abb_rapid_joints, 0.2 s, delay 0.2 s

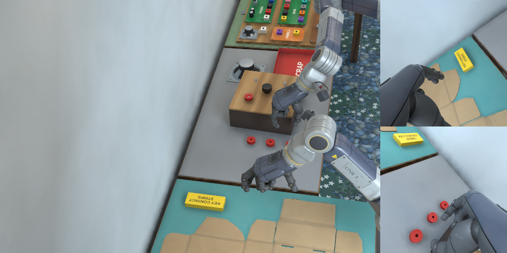R joints 15 88 -96 100 50 -76 80, 478 34 83, 0 0 -100, 98 22 0, 23, tips 16 20 125, 15 73 125, 6 44 72, -10 41 62, -21 39 56. L joints 60 56 -43 102 47 -98 8, 501 358 163, 0 0 -100, -100 0 0, 96, tips 15 12 123, 23 -106 124, 6 -106 125, -10 -40 66, -21 -39 60. Torso joints 508. Base. Camera 424 1342 1288, 19 -71 -67, -98 -17 -10
T_ROB_R: MoveAbsJ [14.7,87.7,-96.0,100.0,50.2,-75.5,79.5], vmax, fine, tool0;
T_ROB_R: g_MoveTo 23.2;
T_ROB_R: Set_thumb [15.5,20.2,124.5];
T_ROB_R: Set_index [15.3,73.0,125.2];
T_ROB_R: Set_middle [6.4,43.7,71.8];
T_ROB_R: Set_ring [-9.9,40.7,61.6];
T_ROB_R: Set_little [-21.4,38.9,56.1];
T_ROB_L: MoveAbsJ [60.4,56.5,-43.1,101.7,47.1,-98.5,7.9], vmax, fine, tool0;
T_ROB_L: g_MoveTo 96.0;
T_ROB_L: Set_thumb [15.1,12.3,123.0];
T_ROB_L: Set_index [23.2,-105.5,124.3];
T_ROB_L: Set_middle [5.9,-106.2,125.3];
T_ROB_L: Set_ring [-10.3,-39.9,66.3];
T_ROB_L: Set_little [-21.3,-38.9,60.0];
Set_torso [508.4];
Set_base [0.0,0.0,0.0];

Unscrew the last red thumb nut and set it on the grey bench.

T_ROB_R: MoveAbsJ [9.6,89.9,-92.2,88.6,53.6,-93.7,98.9], vmax, fine, tool0;
T_ROB_R: Set_thumb [15.7,19.8,124.5];
T_ROB_R: Set_middle [6.4,43.3,73.3];
T_ROB_R: Set_ring [-9.9,41.7,64.6];
T_ROB_R: Set_little [-21.2,38.4,59.2];
T_ROB_L: MoveAbsJ [60.5,56.0,-43.3,101.8,46.8,-98.2,7.7], vmax, fine, tool0;
T_ROB_L: Set_thumb [15.1,12.0,123.1];
T_ROB_L: Set_index [23.3,-105.6,124.3];
T_ROB_L: Set_middle [6.0,-106.2,125.3];
T_ROB_L: Set_ring [-10.4,-39.9,66.7];
T_ROB_L: Set_little [-21.7,-38.7,60.2];
Set_torso [511.1];
Set_base [-0.1,0.0,0.0];
